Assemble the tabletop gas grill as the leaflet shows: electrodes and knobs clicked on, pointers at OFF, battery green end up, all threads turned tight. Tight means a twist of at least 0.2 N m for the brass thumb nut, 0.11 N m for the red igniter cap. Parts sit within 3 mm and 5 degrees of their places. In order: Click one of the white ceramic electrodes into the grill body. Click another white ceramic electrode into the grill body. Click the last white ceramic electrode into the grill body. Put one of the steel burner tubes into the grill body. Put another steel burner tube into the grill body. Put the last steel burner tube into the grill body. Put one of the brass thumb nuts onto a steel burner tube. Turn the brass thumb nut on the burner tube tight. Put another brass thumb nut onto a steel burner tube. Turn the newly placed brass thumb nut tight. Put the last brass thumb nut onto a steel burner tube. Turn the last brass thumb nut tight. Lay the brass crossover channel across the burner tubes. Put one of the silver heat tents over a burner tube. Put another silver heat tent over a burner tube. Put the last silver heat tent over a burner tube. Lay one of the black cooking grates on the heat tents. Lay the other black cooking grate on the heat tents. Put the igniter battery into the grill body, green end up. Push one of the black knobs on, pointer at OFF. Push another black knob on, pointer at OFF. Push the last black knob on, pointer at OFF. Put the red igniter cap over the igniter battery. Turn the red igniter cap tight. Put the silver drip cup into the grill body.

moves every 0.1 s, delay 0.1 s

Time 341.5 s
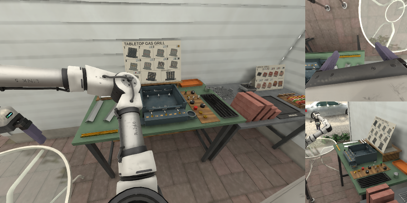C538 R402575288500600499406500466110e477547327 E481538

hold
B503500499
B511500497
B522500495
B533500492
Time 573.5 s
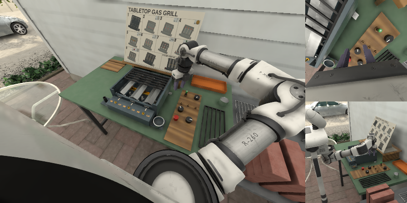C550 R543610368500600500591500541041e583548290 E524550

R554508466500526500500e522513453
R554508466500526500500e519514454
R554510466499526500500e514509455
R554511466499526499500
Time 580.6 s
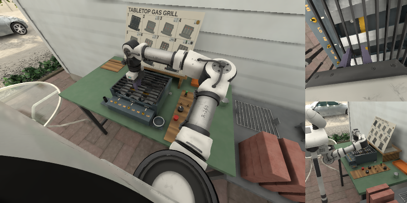C550 R477610369501600499540501592030e554553322 E524550

R495501502
R496501501501500501500
R499504500501500502500
R500506500501500502500
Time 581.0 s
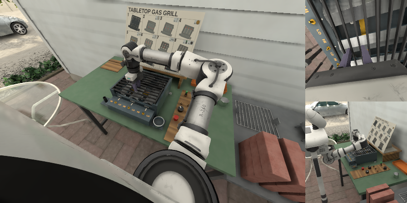C550 R476613370502600499540500592030e552554324 E524550

R500505499501500502500
R500502499
hold
hold
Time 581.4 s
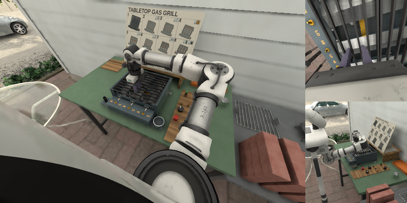C550 R476615370499600500540500592030e554556323 E524550

R500500500500499501510
R501500500500499501508
R501499500500500500500
hold
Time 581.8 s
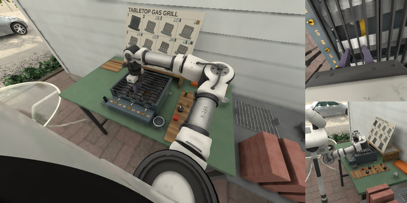C550 R476615370499600500540500592040e554556323 E524550

hold
hold
hold
hold
R501491500
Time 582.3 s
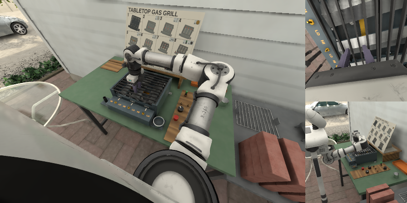C550 R476615370499600500540500592038e554556323 E524550

R505481500500500500490
R518477503
R533479506500501500500
R549486509500502500500
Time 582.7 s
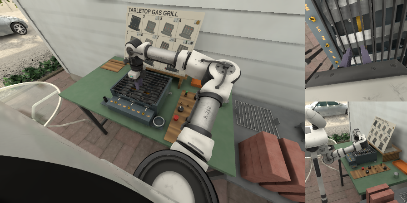C550 R481608371499600500540500592028e556553321 E524550

R559493510500503500500
R564499510500504500500
R565503510499504499500
R564506510499504499500
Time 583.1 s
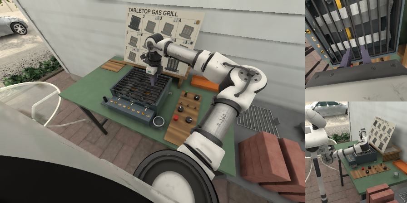C550 R505605375499600500545500590028e568553312 E524550

R564507511500504499500
R564508511500505499500
R563510510500505499500
R562514510500504500500
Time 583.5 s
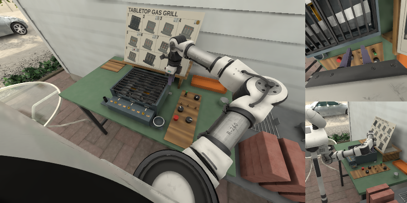C550 R532608380499600500550501586028e577555303 E524550

R561518510500504500500
R555524509500503499500
R545529508500502499500
R529529505
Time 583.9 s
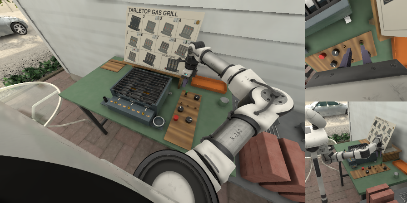C550 R556617385500600500554501584028e582561298 E524550

R514525502
R504514501
hold
R500500500
